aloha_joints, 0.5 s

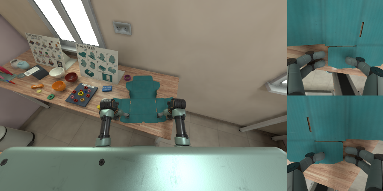R joints -7 -8 105 2 -98 89, 382 -161 4, 0 17 -99, 1 -99 -17, 44, tips 0 -32 129, 12 30 130, -12 29 130. L joints -7 -6 105 4 -98 90, 378 167 4, 0 -17 -98, 1 -98 17, 44, tips 0 31 129, 12 -29 130, -12 -29 130. Torso joints 740. Base. Head 0 57. Camera 121 0 738, 54 0 -84, 0 -100 0
[-0.126, -0.113, 1.841, 0.062, -1.712, 1.579, 0.35, 0.000, 0.031, 0.129, 0.012, -0.029, 0.130, -0.012, -0.029, 0.130, -0.114, -0.137, 1.827, 0.035, -1.710, 1.548, 0.35, 0.000, -0.032, 0.129, 0.012, 0.030, 0.130, -0.012, 0.029, 0.130, 0.740, 0.000, 0.000, 0.000, 0.000, 1.001]

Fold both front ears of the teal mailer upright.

[-0.130, -0.148, 1.837, 0.044, -1.705, 1.571, 0.36, 0.000, 0.032, 0.130, 0.012, -0.031, 0.131, -0.012, -0.030, 0.131, -0.114, -0.157, 1.824, 0.032, -1.710, 1.545, 0.35, 0.000, -0.031, 0.129, 0.012, 0.030, 0.131, -0.012, 0.030, 0.131, 0.740, 0.000, 0.000, 0.000, 0.000, 1.001]
